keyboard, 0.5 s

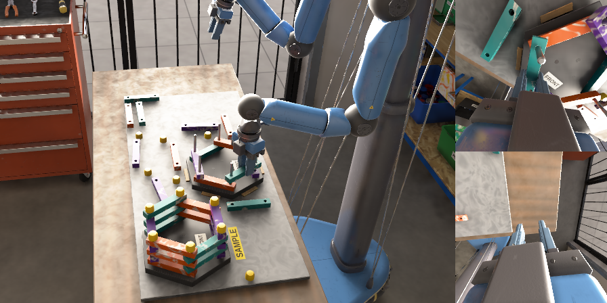R -13 906 1855, -26 96 11, -34 -20 92, 32. L 100 1060 1262, 0 100 0, -66 0 76, 21. Base. Camera 2020, 3 62 78, 100 -4 0

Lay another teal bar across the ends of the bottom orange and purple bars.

L> f15 z11
